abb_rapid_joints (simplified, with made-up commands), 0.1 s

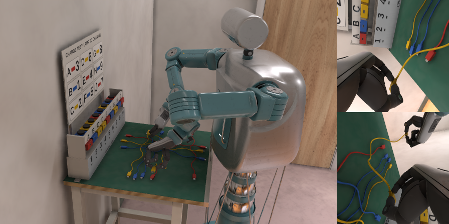R joints 83 53 -114 136 5 -55 34, 412 -141 91, 53 -20 -82, 37 93 1, 4, tips 18 33 106, 18 59 108, 6 45 62. L joints 103 13 -131 124 35 -90 92, 426 127 90, 23 53 -82, -92 40 1, 4, tips 17 -33 106, 18 -59 107, 7 -45 62. Torso joints 318. Base. Camera 558 1170 847, -15 -89 -43, -99 14 5
T_ROB_R: MoveAbsJ [82.5,53.1,-114.2,135.8,5.0,-54.6,34.5], v10, fine, tool0;
T_ROB_R: g_MoveTo 3.9;
T_ROB_R: Set_thumb [17.9,33.2,106.4];
T_ROB_R: Set_index [18.2,59.1,107.6];
T_ROB_R: Set_middle [6.3,45.2,62.2];
T_ROB_L: MoveAbsJ [103.1,12.9,-131.3,124.3,34.8,-90.1,91.6], v10, fine, tool0;
T_ROB_L: g_MoveTo 4.0;
T_ROB_L: Set_thumb [17.5,-33.4,106.2];
T_ROB_L: Set_index [18.2,-59.4,107.4];
T_ROB_L: Set_middle [6.5,-45.4,62.2];
Set_torso [317.6];
Set_base [0.0,0.0,0.0];

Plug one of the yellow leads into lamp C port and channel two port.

T_ROB_R: MoveAbsJ [82.5,53.2,-114.2,135.7,5.0,-54.4,34.5], v100, fine, tool0;
T_ROB_R: g_MoveTo 0.0;
T_ROB_R: Set_thumb [18.2,40.3,102.8];
T_ROB_R: Set_index [19.3,52.0,103.6];
T_ROB_R: Set_middle [6.3,44.5,63.0];
T_ROB_L: MoveAbsJ [103.0,12.8,-131.3,124.2,34.9,-90.1,91.5], v100, fine, tool0;
T_ROB_L: g_MoveTo 0.0;
T_ROB_L: Set_thumb [18.2,-40.2,103.0];
T_ROB_L: Set_index [19.1,-53.5,104.6];
Set_base [3.0,1.1,-3.3];
